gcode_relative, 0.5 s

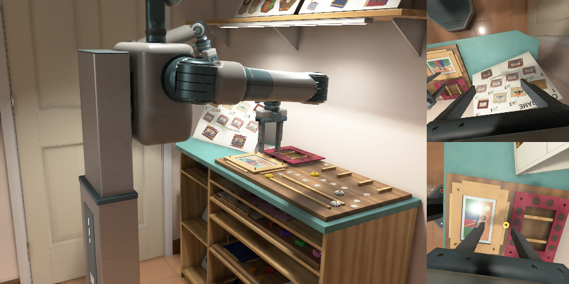R 596 107 76, -1 0 -100, 100 -1 -1, 74. L 525 465 313, 30 0 -95, 1 100 0, 128. Base. Camera -429 -1198 524, 48 84 -25, 87 -50 2

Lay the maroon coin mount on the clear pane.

T1 G91 G1 X35.2 Y-0.2 Z-14.8 A-0.1 B-0.2 C0.0 S50.5
